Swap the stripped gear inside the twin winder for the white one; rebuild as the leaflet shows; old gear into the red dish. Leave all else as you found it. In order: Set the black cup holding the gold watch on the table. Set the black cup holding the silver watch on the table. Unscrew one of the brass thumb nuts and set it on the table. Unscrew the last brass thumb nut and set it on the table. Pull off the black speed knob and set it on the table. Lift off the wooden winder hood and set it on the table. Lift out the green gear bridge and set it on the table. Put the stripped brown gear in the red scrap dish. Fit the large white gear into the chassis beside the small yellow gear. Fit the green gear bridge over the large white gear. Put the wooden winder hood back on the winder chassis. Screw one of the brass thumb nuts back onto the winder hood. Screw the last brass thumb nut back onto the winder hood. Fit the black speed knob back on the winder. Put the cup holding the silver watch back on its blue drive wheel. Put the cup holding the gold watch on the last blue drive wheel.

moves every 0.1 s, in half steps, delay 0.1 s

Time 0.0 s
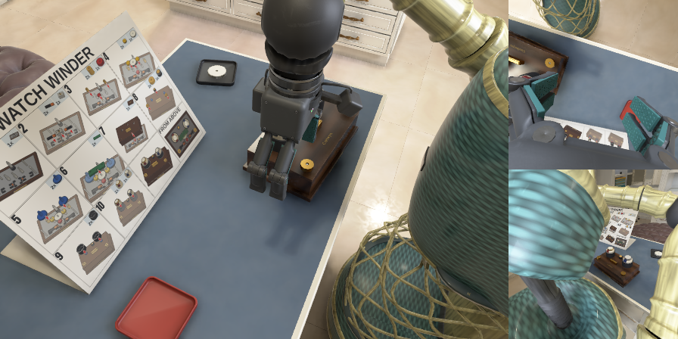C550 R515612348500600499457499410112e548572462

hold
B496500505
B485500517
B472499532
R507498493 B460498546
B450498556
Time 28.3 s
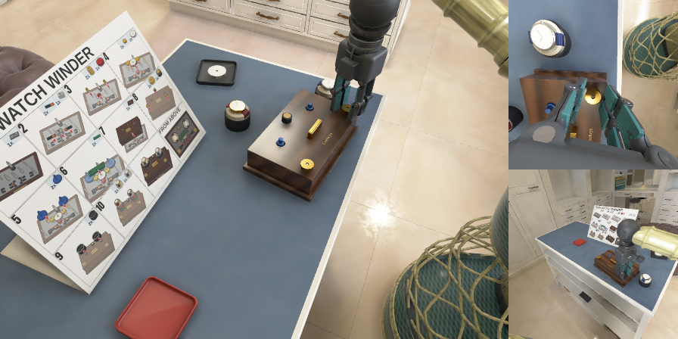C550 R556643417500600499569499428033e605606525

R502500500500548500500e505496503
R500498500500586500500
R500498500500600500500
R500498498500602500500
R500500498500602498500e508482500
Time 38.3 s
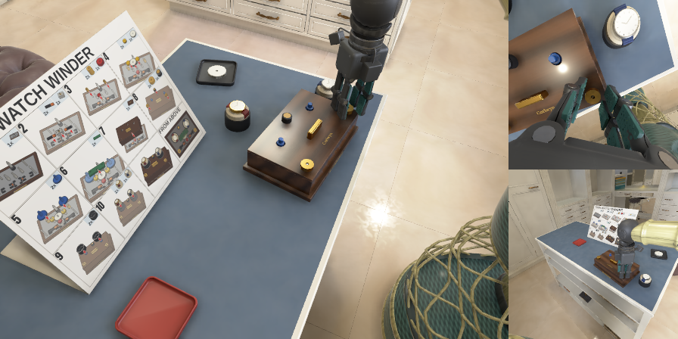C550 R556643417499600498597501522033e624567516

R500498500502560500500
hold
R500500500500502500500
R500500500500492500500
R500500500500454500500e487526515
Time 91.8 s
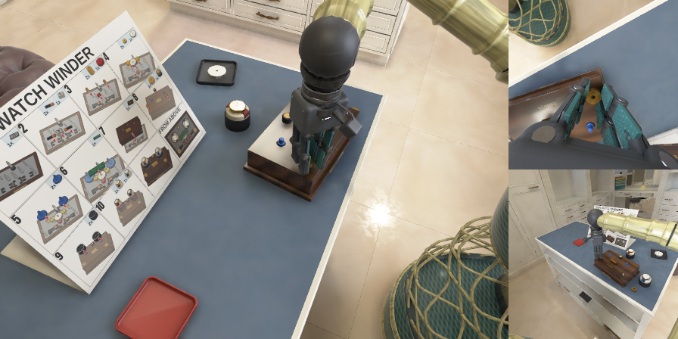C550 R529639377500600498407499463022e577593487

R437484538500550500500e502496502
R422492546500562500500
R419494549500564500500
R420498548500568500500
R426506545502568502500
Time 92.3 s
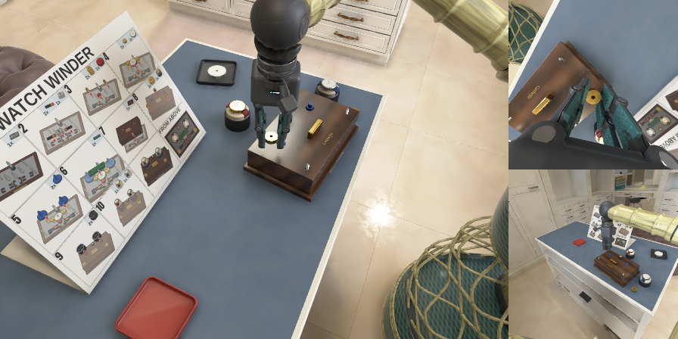C550 R510635388500600498401501512022e578591487

R431520542502562502500
R436534536500550502500
R448558532500528502500
R462580523e485544507
R480578511
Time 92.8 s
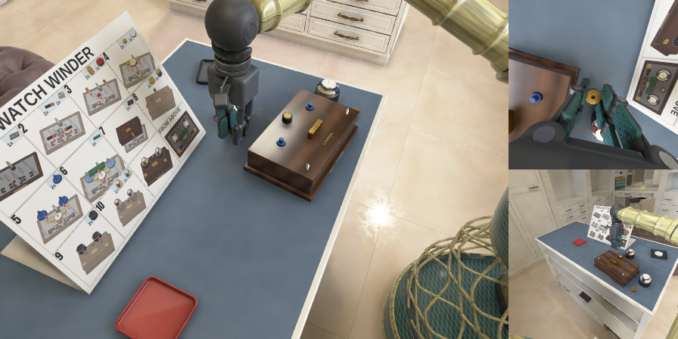C550 R493645398500600498415501553022e577593486

R493564504
R502540500
R504526499
R500512500
hold
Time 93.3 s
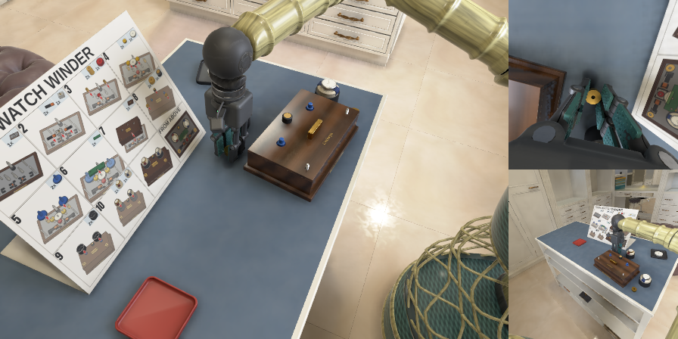C550 R492658399499600498415500553022e575601488

hold
R500504498500500500514
hold
hold
hold
R502488500
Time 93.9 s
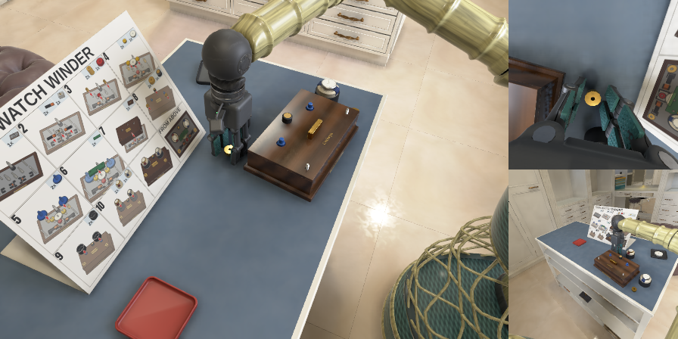C550 R492659399500600498415501553036e574601487

R500472500
R504448501
R515424503
R533420511500500500503
R555428517
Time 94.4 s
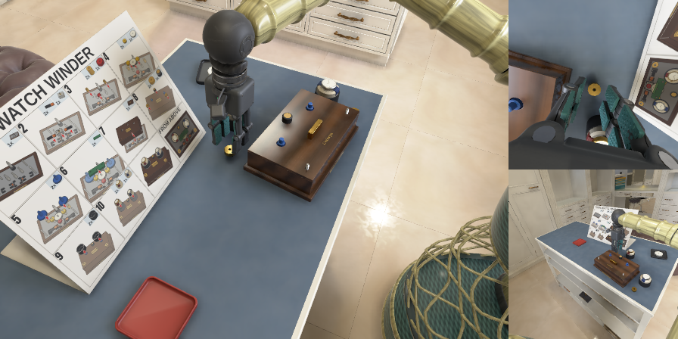C550 R493648400499600498415500553036e576596487

R571446523
R582462527
R584478527e545494556
R579492526e540504553
R564504521
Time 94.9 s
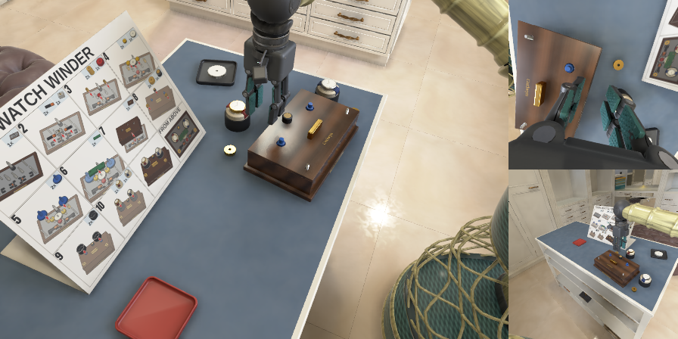C550 R512634406498600498415500553039e588590500

R539510512
R517510504
R506510501
hold
R500502500
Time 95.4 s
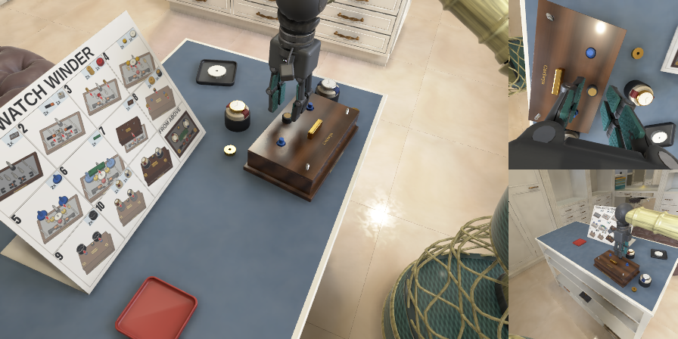C550 R522636409499600498415500553039e593591507

R500502500
hold
hold
hold
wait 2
R502510500500500500496
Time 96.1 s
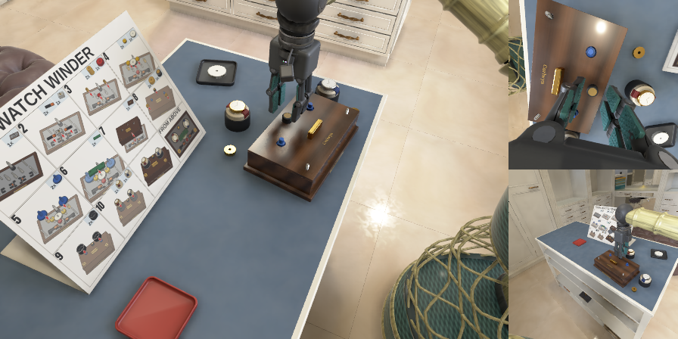C550 R522637410499600498415500553039e593591507

R502522500
R500528500
R500526500
R502516500
hold
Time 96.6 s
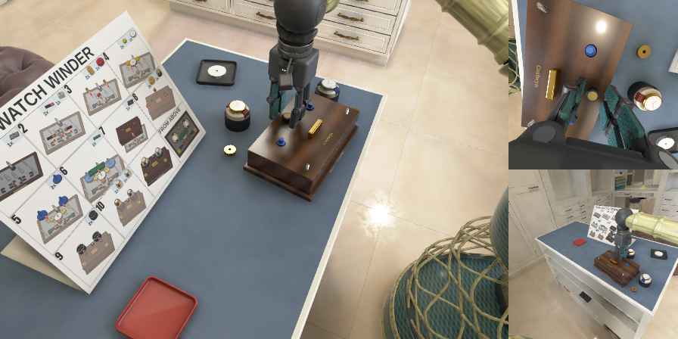C550 R522642410500600498415501553035e593593508

hold
R500498498500500500472
hold
hold
hold
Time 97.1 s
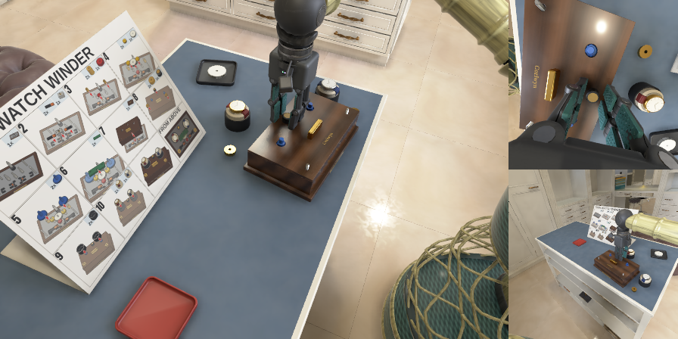C550 R522643410500600498415501553021e593593508

hold
hold
R500492500
R500486500
R500480500
R500486500
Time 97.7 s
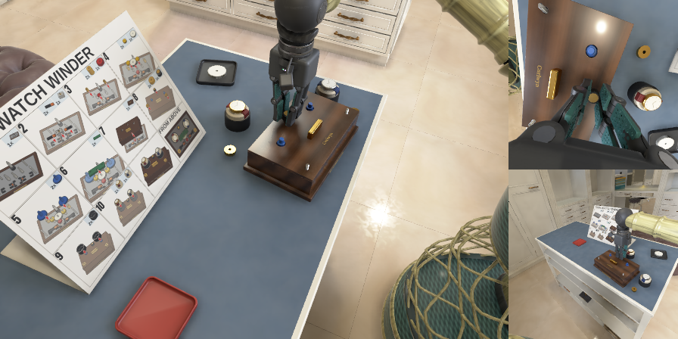C550 R522641410499600498415500553017e593593508

R500492500
R502496498
R502496498
hold
hold
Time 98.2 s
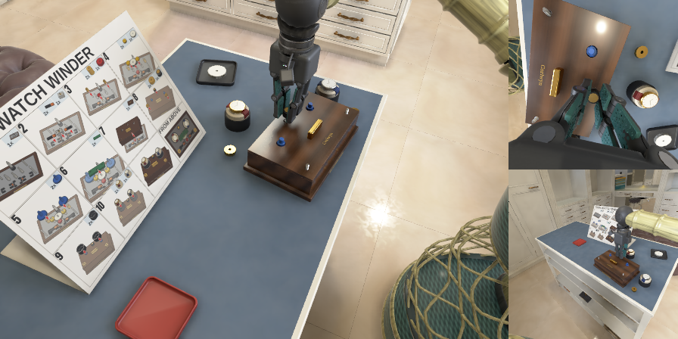C550 R522639410499600498415501553017e593592507

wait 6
R490494512
R480490531
R467494556
R455504575e511522524
R449516583e507528523
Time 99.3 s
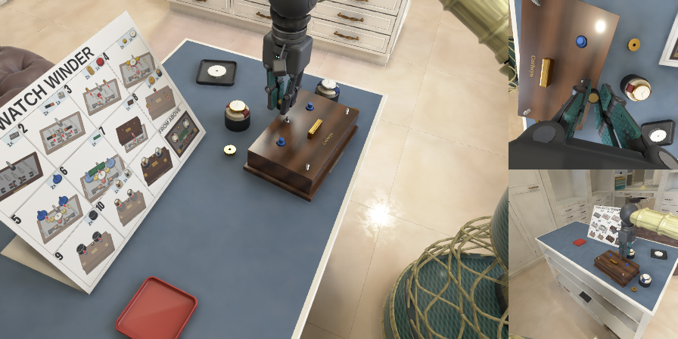C550 R518638417500600498415501553017e595592509

R448530581e507528521
R458548569e504530520
R467566554e502534518
R480568531e499530513
R493560514e498526509
